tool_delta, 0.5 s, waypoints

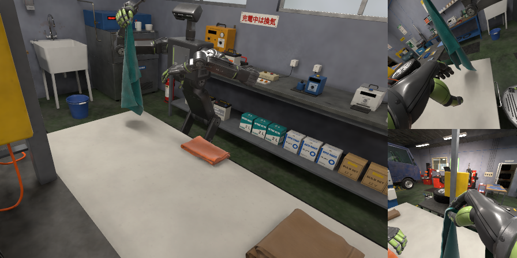R -338 145 1402, 35 66 -66, -51 -46 -73, 0, tips 16 45 122, 23 59 126, 4 58 127, -13 49 122, -27 51 109. L -84 415 1279, -20 95 22, 94 26 -24, 67, tips 15 -6 125, 21 -88 126, 4 -88 125, -13 -89 121, -27 -89 109. Base. Camera 1549, 4 47 88, 100 -8 0

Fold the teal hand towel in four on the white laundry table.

R500500500500500500500t505535477i496472486m501484492l500500500 L500500500500500500499t500500500i500500500m500501500r500500500l500498500 B500500500
